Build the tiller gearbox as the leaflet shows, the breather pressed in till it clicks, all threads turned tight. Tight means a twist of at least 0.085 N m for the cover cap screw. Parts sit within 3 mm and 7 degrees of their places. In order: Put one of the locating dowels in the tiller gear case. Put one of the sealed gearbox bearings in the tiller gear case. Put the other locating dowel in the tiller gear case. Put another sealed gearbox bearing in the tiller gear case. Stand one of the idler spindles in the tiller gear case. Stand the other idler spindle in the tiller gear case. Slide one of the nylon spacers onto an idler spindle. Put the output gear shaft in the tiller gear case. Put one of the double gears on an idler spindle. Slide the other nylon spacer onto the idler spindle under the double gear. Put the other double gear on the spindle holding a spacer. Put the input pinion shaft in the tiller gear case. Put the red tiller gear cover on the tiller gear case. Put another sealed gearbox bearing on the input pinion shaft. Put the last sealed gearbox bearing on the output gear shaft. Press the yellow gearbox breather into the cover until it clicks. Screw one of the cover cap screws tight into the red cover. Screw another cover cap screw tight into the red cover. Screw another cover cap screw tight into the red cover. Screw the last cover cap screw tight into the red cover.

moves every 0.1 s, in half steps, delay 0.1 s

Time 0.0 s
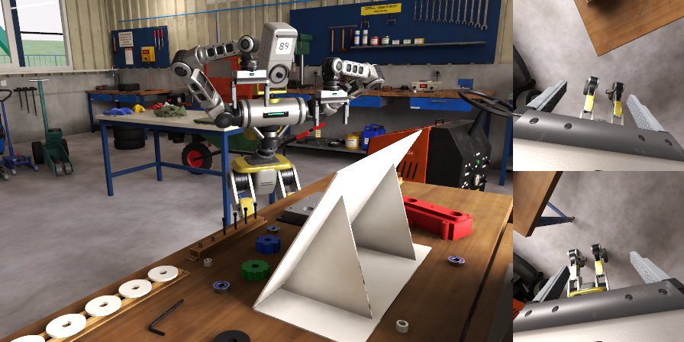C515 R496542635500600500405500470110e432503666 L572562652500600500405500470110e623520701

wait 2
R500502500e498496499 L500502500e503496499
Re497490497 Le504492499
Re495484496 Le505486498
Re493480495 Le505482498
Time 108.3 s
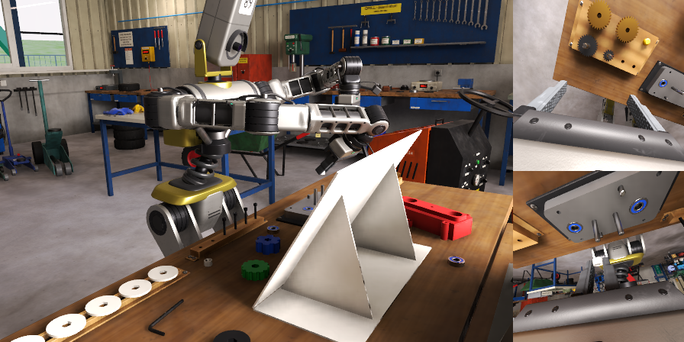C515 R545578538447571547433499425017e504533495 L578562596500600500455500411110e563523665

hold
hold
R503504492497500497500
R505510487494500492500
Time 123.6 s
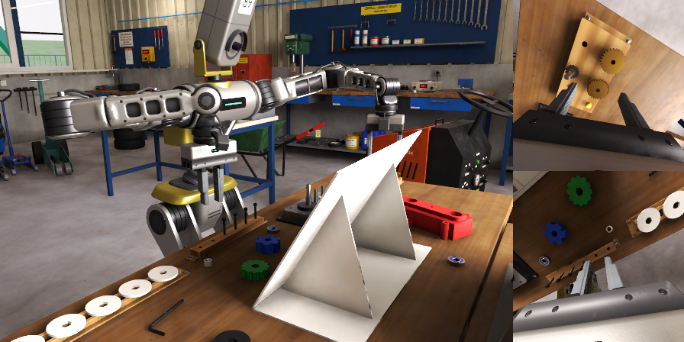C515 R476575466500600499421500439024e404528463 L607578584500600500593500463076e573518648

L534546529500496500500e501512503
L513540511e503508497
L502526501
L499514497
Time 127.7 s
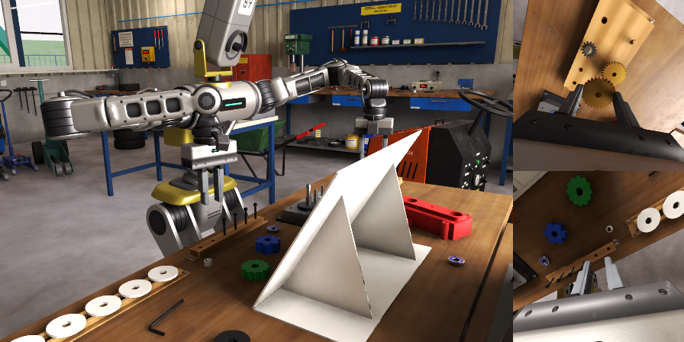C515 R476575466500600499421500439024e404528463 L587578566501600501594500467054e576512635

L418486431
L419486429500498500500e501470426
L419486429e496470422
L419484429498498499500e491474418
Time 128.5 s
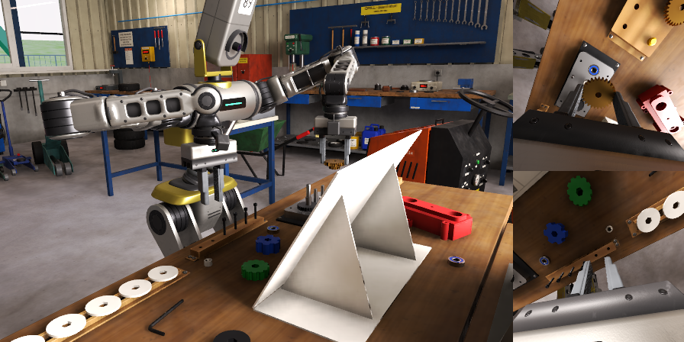C515 R476575466500600499421500439024e404528463 L552572536500600501595500469054e572502601

L440526449
L465536468
L488536487
L501526498
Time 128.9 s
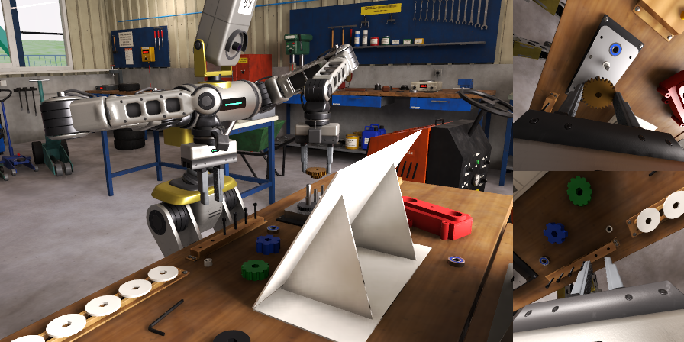C515 R476575466500600499421500439024e404528463 L541578527501600501595500470054e569504590

L501512503
L500502500
hold
hold
hold
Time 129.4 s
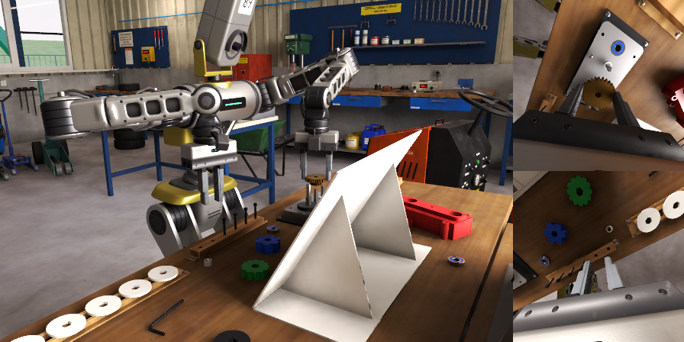C515 R476575466500600499421500439024e404528463 L541581527500600501595500470054e570505589

hold
L499504502
L499510502497500501500
L500512500
L500510500
L500508500500506500500
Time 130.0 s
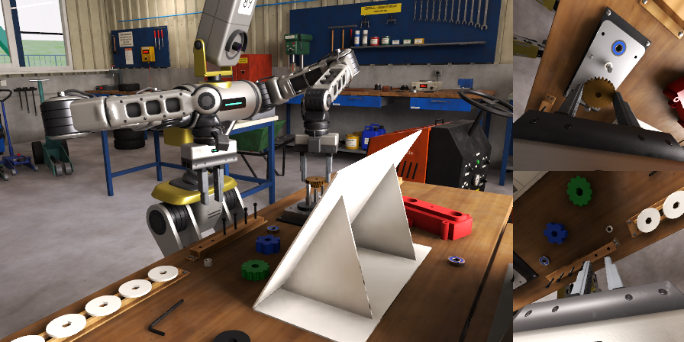C515 R476575466500600499421500439024e404528463 L541583527500600499595500470054e570506589

L500506500500512500500
L500504500500520500500
L500504500500528500500
L500504500500532500500
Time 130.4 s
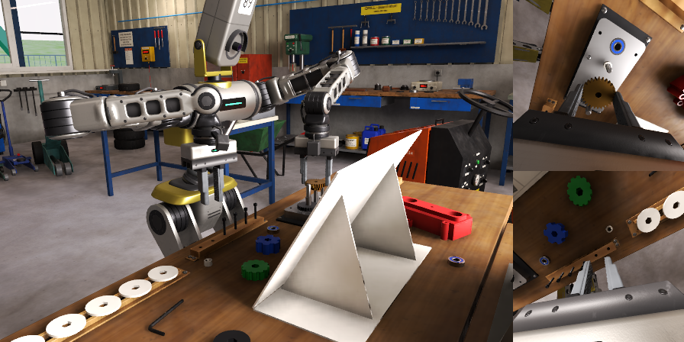C515 R476575466500600499421500439024e404528463 L541584527500600499591500459054e571508589

L500506500500532500500
L502514501500526500500
L501522503500516500500
L501526503500508500500e500510494
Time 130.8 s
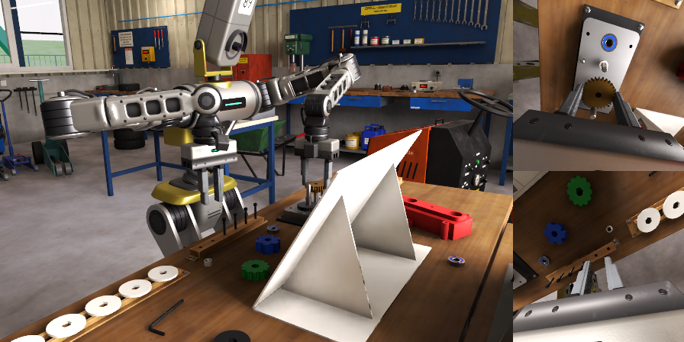C515 R476575466500600499421500439024e404528463 L541587527500600500581500441054e571510589

L500524500e498506493
L500522500
L500520500
L500516500
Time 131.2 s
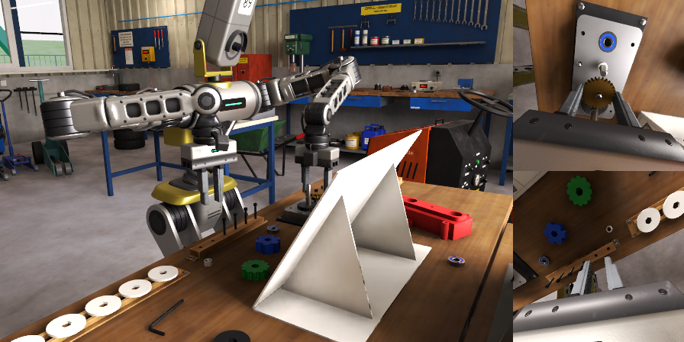C515 R476575466500600499421500439024e404528463 L541593527500600499580500439054e571512588

L498512499
L500508500
L500506500
hold
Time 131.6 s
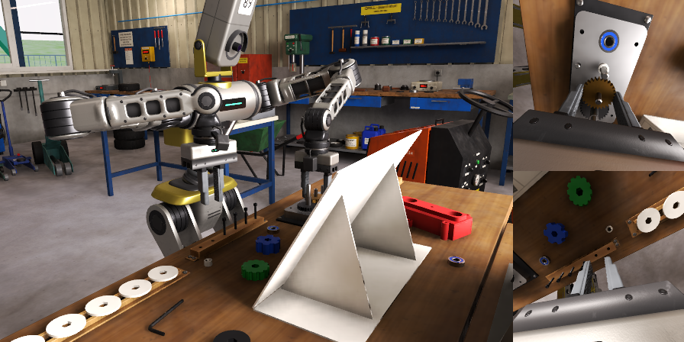C515 R476575466500600499421500439024e404528463 L541595527500600500580500439054e571513587

hold
R498510489500502500516 L500504500500500500516
R496524475500504500500 L500500500
R493544453500508500500 L500484500
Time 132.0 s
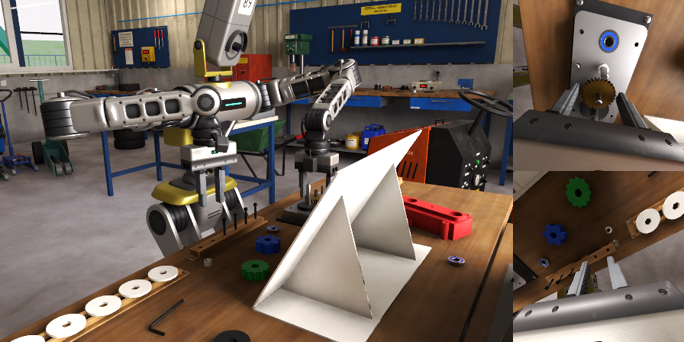C515 R476578463500600499420500440040e404529464 L541595527500600500580500439070e571514587

R492558440500512500500 L500460500
R492568446500512500500 L504432508
R494568462500508500500 L511414523
R497556480498504499500 L527432554
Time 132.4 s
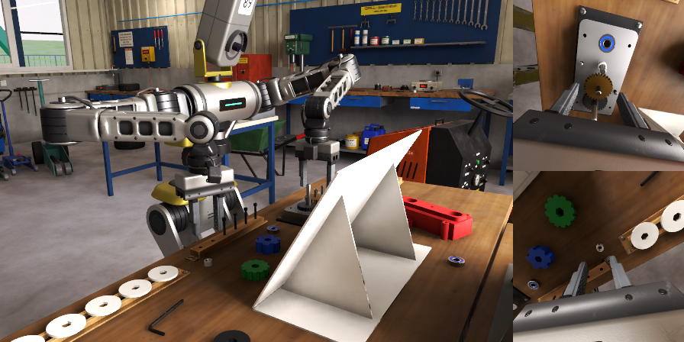C515 R474591452500600500416500446040e403531464 L542582529500600499580500439070e572507592

R501538492 L543464581e520482592
R502522501 L551486595e519492607
R500510500 L553494597e514500611
R500504500 L552498599
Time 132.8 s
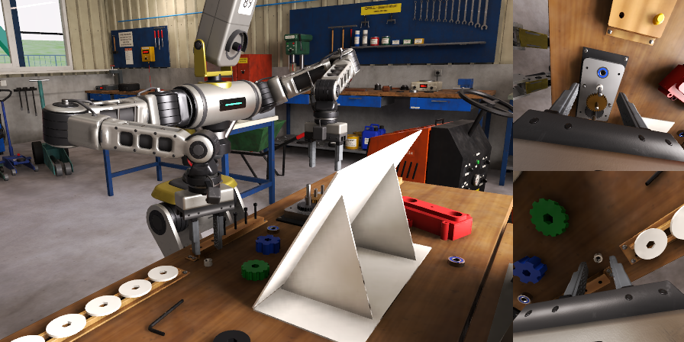C515 R474597451500600499415500447040e404532463 L552577548500600499580500439070e576505615

L552498599
L552498599
L552498599
L552498599
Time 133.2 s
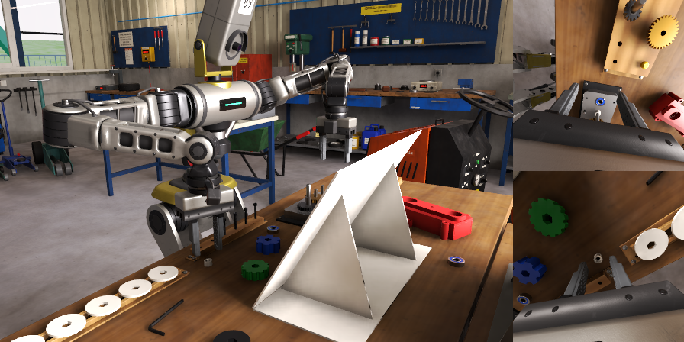C515 R474598451500600499415500447040e404532463 L563576569500600499580500439070e574511640

L554496598
L551496595
L547498589
L537498568
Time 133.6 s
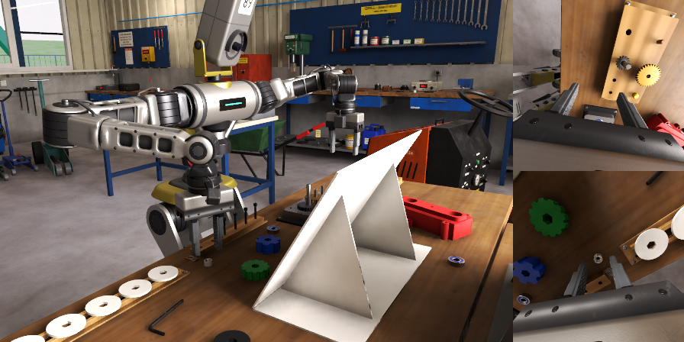C515 R474597451500600499415500447040e404532463 L574576589499600499580500439070e565522661

L526498547
L516500527
L509500512
L505500504
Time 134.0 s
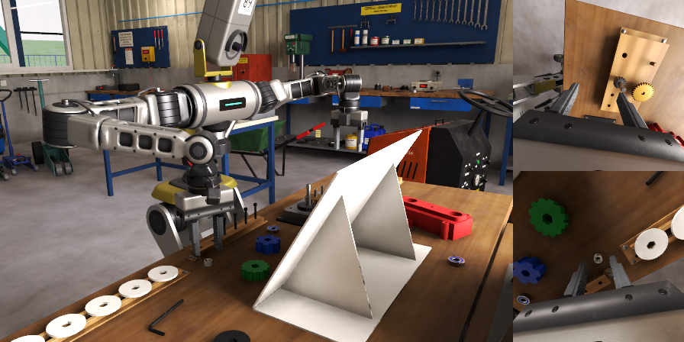C515 R474597451500600499415500447040e404532463 L577575596500600499580500439070e562525667

hold
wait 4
R498500499
hold
hold
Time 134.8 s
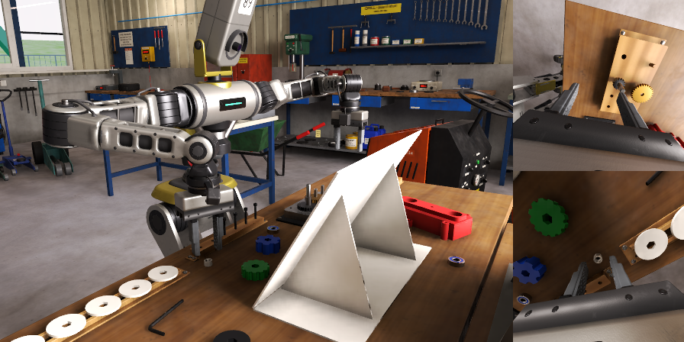C515 R474597451500600499415500447040e404532464 L578575596500600500580500439070e562525667

hold
R499514502
R499526504503502499500
R499532504
R499530502
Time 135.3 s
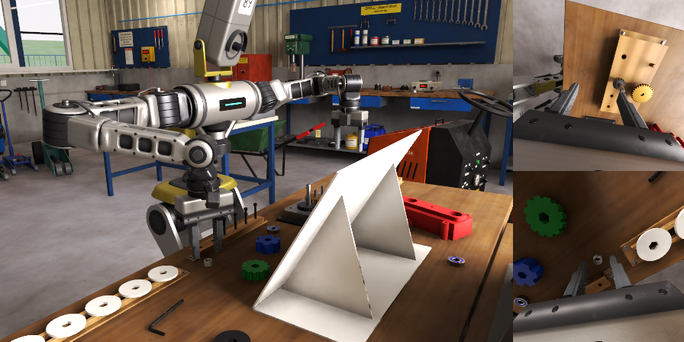C515 R474601452501600500415501447040e404532463 L578575596500600500580500439070e562525667

R500520500
R500510500
R500504500
hold
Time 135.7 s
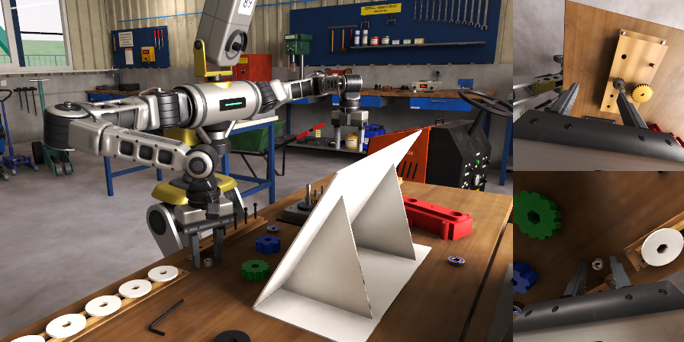C515 R474605452501600500415501447040e404533463 L578575596500600500580500439070e562525667

hold
R500500500500500500460
hold
hold
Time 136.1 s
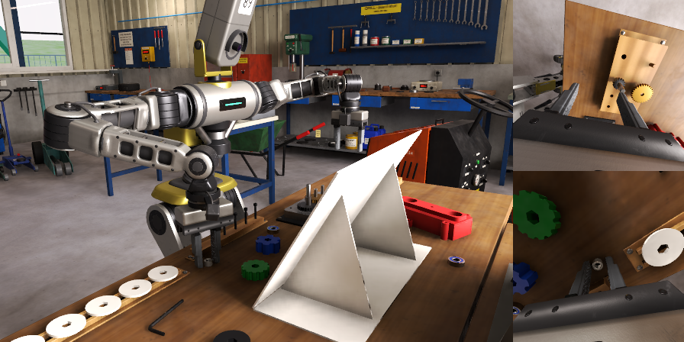C515 R474605452501600500415501447017e404533463 L578575596500600500580500439070e562525667

hold
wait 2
R502480501
R506460506
R522444527500504500500
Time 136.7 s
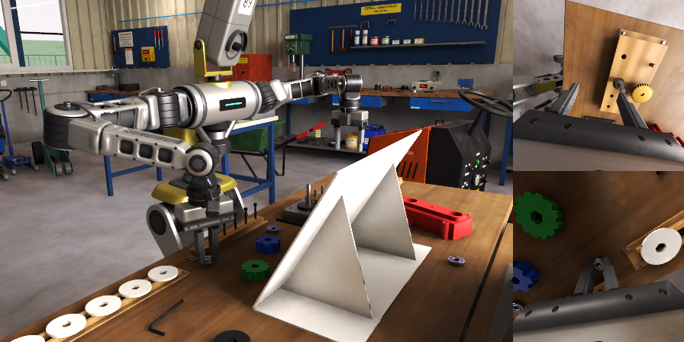C515 R475601452501600500415501447017e404532463 L578575596500600500580500439070e562525667

R544442550499508502500e533480484 Le500502500
R561452566499510502500e557476476 L500500500
R569466575500510500500e571476474 Le498494499
R571476580503512499500
